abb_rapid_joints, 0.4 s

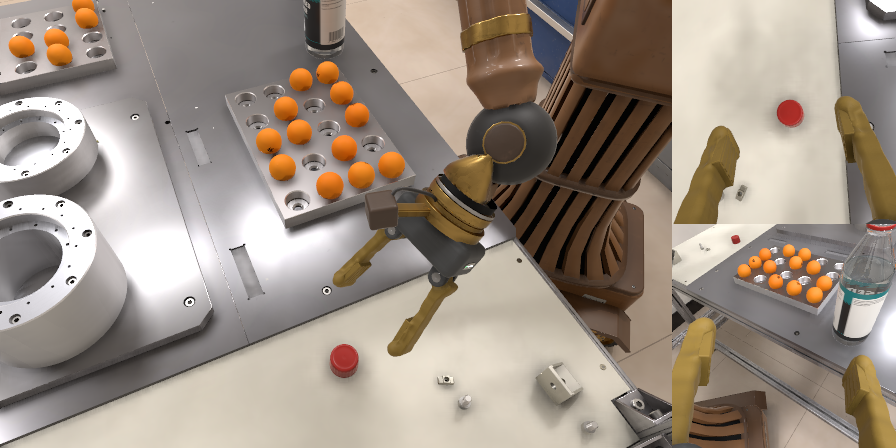R joints 139 -2 -1 121 -90 66 -139, 411 -51 212, 11 90 -43, 90 -27 -34, 100. L joints 113 14 -61 119 136 -47 76, 291 652 107, 34 51 -79, 83 -55 0, 78. Torso joints 210. Camera 261 869 553, 19 -55 -81, -93 -36 2
T_ROB_R: MoveAbsJ [139.2,-2.1,-1.3,121.2,-90.5,65.8,-139.0], vmax, fine, tool0;
T_ROB_R: g_MoveTo 100.0;
T_ROB_L: MoveAbsJ [113.5,13.5,-60.7,119.0,136.3,-46.9,76.0], vmax, fine, tool0;
T_ROB_L: g_MoveTo 77.5;
Set_torso [209.9];

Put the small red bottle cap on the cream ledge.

T_ROB_R: MoveAbsJ [139.2,-2.1,-1.3,121.2,-90.4,65.7,-139.0], vmax, fine, tool0;
T_ROB_L: MoveAbsJ [118.6,10.6,-64.0,124.1,132.3,-47.3,76.2], vmax, fine, tool0;
